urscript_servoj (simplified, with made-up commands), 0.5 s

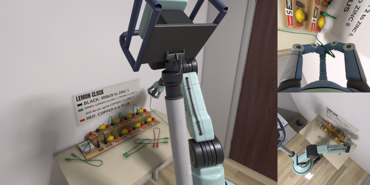R joints 37 18 88 46 42 -52, 561 -292 238, 64 2 -77, 76 -21 62, 4, tips 0 -7 126, 11 3 133, -11 3 133. Torso joints 195. Base. Camera -300 563 697, 72 -60 -34, -65 -76 -4
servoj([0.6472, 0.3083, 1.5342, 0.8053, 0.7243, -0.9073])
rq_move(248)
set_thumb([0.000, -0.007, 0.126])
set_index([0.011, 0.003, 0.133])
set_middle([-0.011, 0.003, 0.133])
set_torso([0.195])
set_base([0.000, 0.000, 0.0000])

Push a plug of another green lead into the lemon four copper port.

servoj([0.5599, 0.5416, 1.4611, 1.2461, 0.5102, -1.5235])
rq_move(255)
set_thumb([0.000, -0.007, 0.128])
set_index([-0.003, -0.002, 0.122])
set_middle([0.002, -0.002, 0.123])
